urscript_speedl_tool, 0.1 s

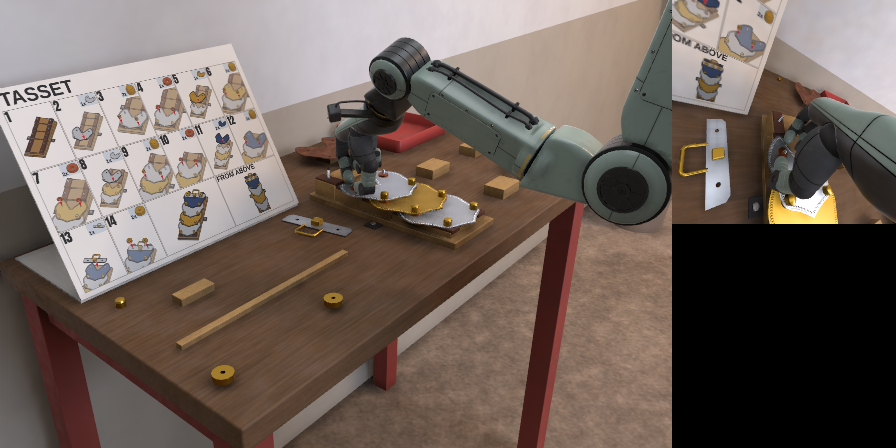R 30 438 1050, 0 100 0, -33 0 95, 15, tips 22 32 129, 23 80 131, 8 52 87, -13 49 78. Base. Camera 1277, 0 43 90, 100 1 0

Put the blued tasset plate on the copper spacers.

speedl(in_tool([0.000, 0.000, -0.034, 0.00, 0.00, 0.00]), a=5)
rq_move(222)
set_thumb([0.000, 0.000, 0.000])
set_index([0.000, 0.000, 0.000])
set_middle([0.000, 0.000, 0.000])
set_ring([0.000, 0.000, 0.000])
set_base([0.000, 0.000, 0.00])
